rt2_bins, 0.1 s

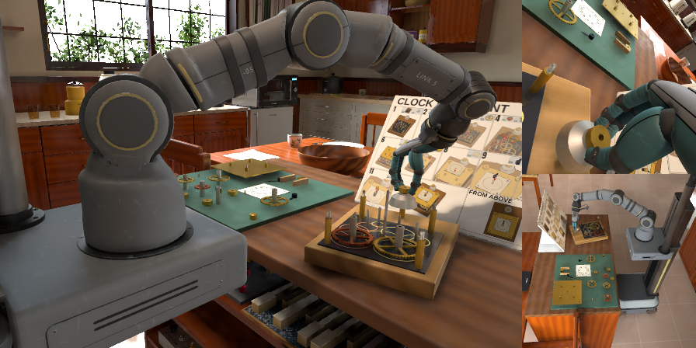R 577 -119 100, 1 0 -100, 31 95 0, 19, tips 12 21 105, 20 53 106, 5 52 106. Base. Camera -146 -468 323, 66 71 -26, 74 -68 1

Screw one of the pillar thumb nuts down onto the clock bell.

0 128 128 127 128 128 98 201 128 130 128 128 126 129 128 131 128 128 128 128
